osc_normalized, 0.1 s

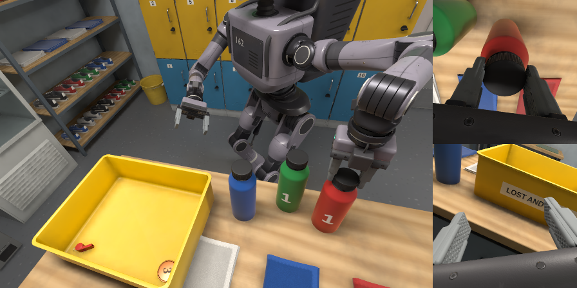R 487 164 119, 48 87 -15, 82 -38 44, 94. L 292 628 212, 0 0 -100, -60 80 0, 48. Camera 643 783 645, -26 -66 -71, -88 46 -11

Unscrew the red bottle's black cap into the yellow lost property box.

[0.000, 0.000, 0.000, 0.000, 0.000, 0.000, -1.00, -0.002, -0.002, 0.053, 0.000, 0.000, 0.000, 0.18]
